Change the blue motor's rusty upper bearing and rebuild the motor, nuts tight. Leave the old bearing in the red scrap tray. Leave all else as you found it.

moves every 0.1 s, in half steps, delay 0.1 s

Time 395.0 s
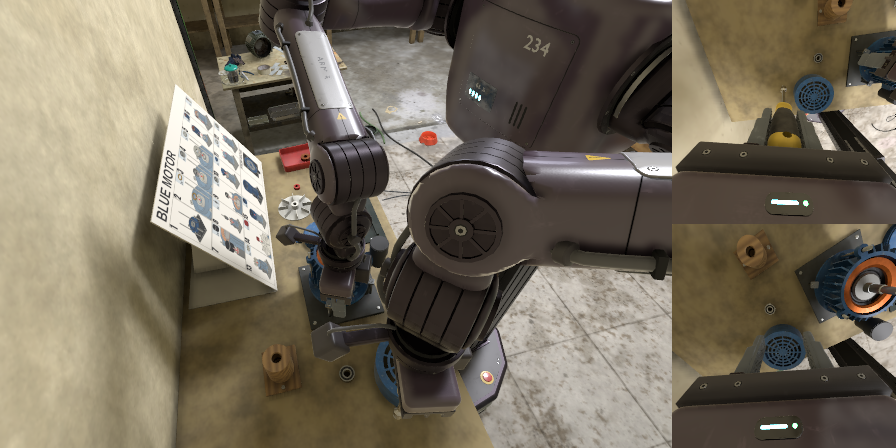C548 R498641326500600501517499599052e484542396 L518612282501600502494498600032e587520266

B517505528
hold
hold
hold
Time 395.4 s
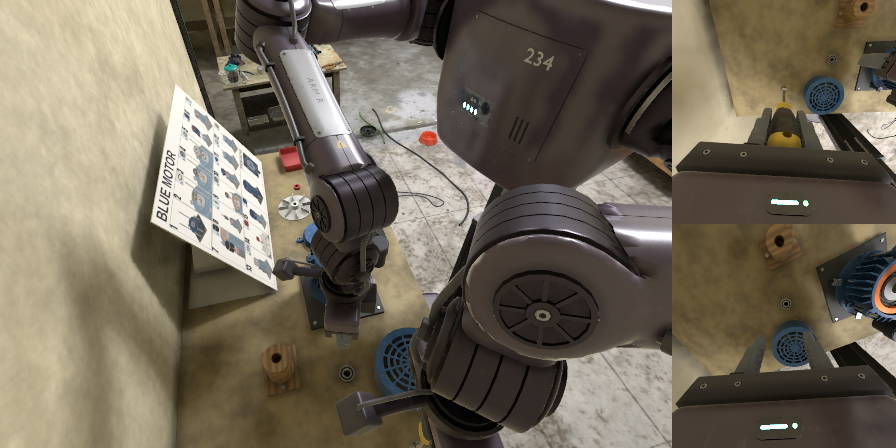C548 R499641316499600501510499599052e477542381 L522612273500600502487499599032e593520261

hold
hold
hold
hold
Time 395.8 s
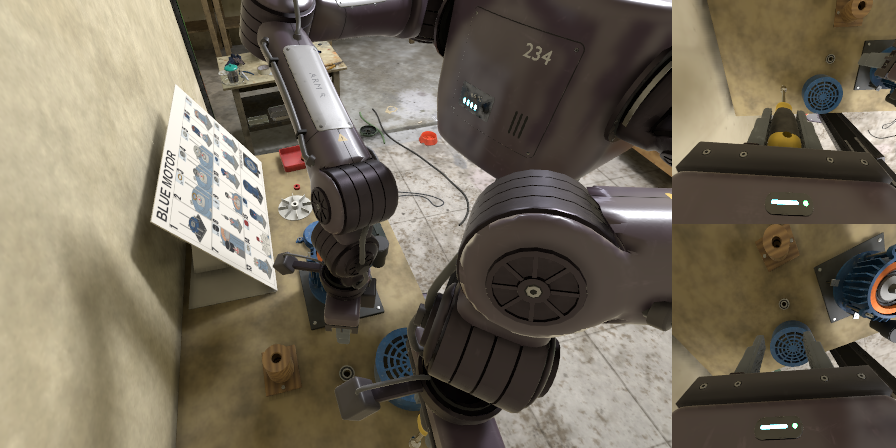C548 R499640317499600500511500599052e478542382 L522611274500600501488499599032e592520261

hold
hold
hold
R502512504
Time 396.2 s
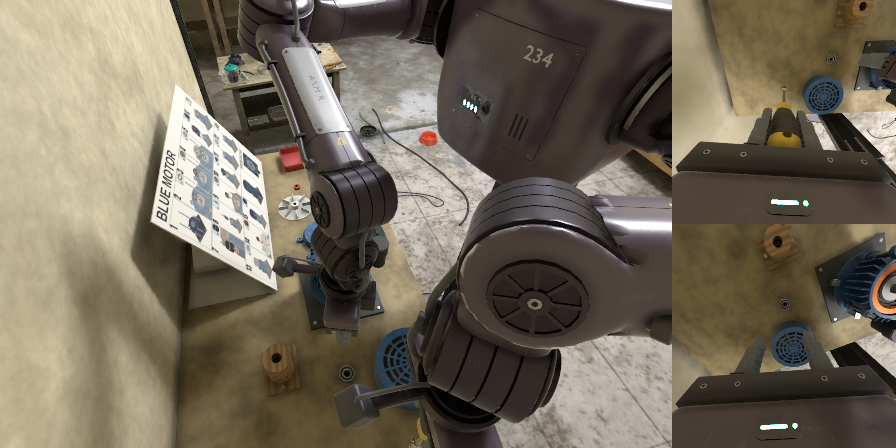C548 R499641317499600501510500599052e478542382 L522612274500600501488499599032e592520261

R501530501
R501558501
R499582501
R502602504
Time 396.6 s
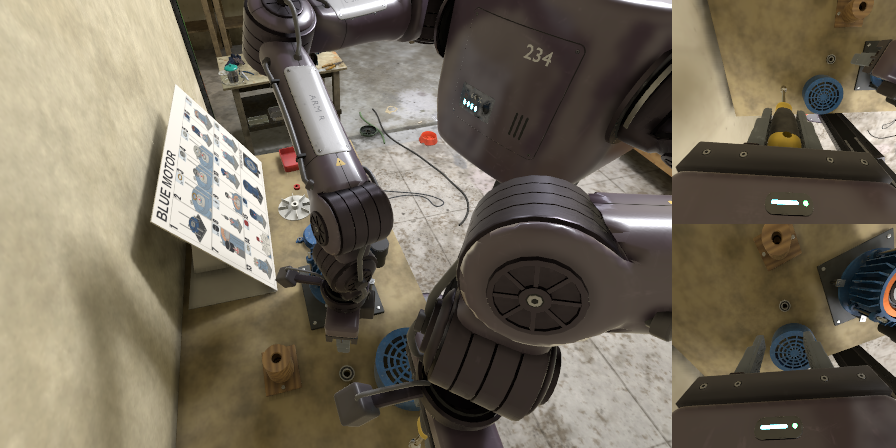C548 R499650317499600501511499599052e478546380 L522612274500600501488499599032e592520261

R502612504
R502618504
R502616504e530572477
R502608504e535566478
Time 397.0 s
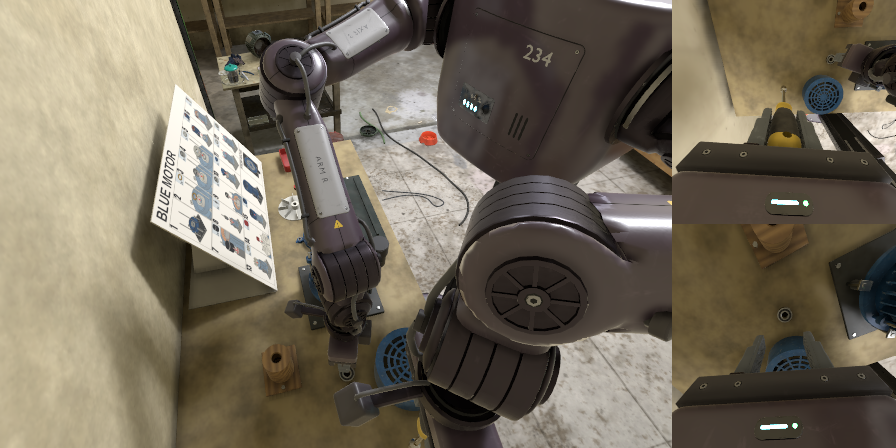C548 R499675317500600501511499599052e482562376 L522612274500600501488499599032e592520261

R501592501e534568488
R501564501e525562499
R500538503e517546505
R499516504
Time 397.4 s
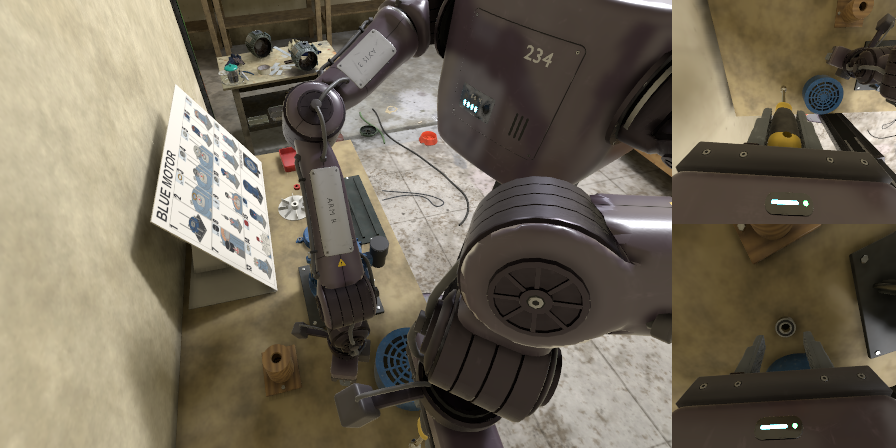C548 R499693317500600501510499599052e488576374 L522612273500600501488499599032e592520261

hold
hold
hold
hold
R500508503
